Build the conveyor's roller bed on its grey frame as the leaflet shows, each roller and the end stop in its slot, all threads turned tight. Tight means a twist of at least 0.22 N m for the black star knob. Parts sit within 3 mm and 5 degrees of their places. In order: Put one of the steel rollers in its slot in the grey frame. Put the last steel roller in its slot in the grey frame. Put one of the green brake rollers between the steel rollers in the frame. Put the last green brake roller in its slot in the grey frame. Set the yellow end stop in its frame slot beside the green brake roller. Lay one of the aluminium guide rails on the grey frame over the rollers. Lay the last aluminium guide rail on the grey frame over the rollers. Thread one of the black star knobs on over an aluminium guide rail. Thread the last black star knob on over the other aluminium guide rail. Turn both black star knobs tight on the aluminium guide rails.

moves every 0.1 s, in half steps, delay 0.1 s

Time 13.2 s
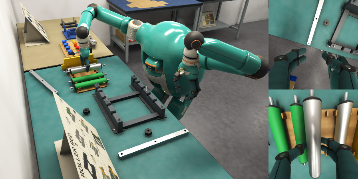C534 R434673560500600500458500591031t500477645i512525646m488525646e437606635 L560641442501600501436500577044t500532645i512471646m488471646e627612448

R562456426 L530526471e522542501
R563458424 L528526473e525532506
R563458422 L525524476498500500500e522522509
R563460422 L518518483e515512508
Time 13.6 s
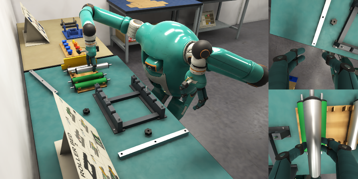C534 R448664543500600500458500591031t500477645i512525646m488525646e432603617 L566646436500600500436500577046t500533646i512470647m488470647e632619449

R563462422 L511508490e509506505
R565468421 L505502495e507502503
R565476421
R567484419
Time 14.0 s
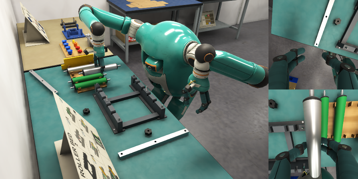C534 R462657526500600500458499591031t500478645i512525646m488525646e433599595 L567647434500600500436500577046t500533646i512470647m488470647e633620449

R566492417
R566496417498498500500
R568498417
R568500417e547494406
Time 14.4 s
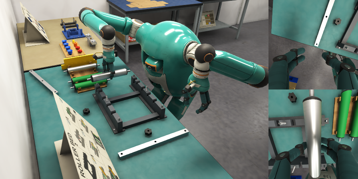C534 R477656508500600500457500590031t500478645i512525646m488525646e440598573 L567647434501600500436501577046t500533646i512470647m488470647e633620449

R567504419e551496411
R567510419e556502415
R565520419
R563530422 L500502500
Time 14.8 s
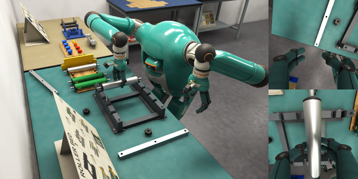C534 R492659490500600501457499590031t500478645i512525646m488525646e452599553 L567647434500600500436501577046t500533646i512470647m488470647e633620449

R561534424
R558534431
R550530440498498500500
R536520456
